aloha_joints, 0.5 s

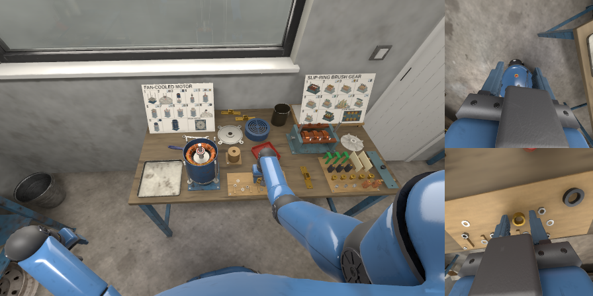R joints 12 23 49 0 -72 -2, 540 -316 24, 0 0 -100, -18 -98 0, 40. L joints 42 -6 122 0 -107 0, 333 442 224, 13 12 -98, 67 -75 0, 58. Torso joints 835. Base. Head -13 53. Camera 103 -16 953, 59 -13 -80, -22 -98 0
[0.729, -0.101, 2.137, -0.004, -1.862, -0.003, 0.61, 0.215, 0.410, 0.848, 0.001, -1.254, -0.031, 0.42, 0.835, 0.000, 0.000, 0.000, -0.220, 0.921]

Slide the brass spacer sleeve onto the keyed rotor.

[0.729, -0.101, 2.137, -0.004, -1.862, -0.003, 0.61, 0.215, 0.414, 0.833, 0.001, -1.242, -0.030, 0.00, 0.835, 0.000, 0.000, 0.000, -0.218, 0.920]
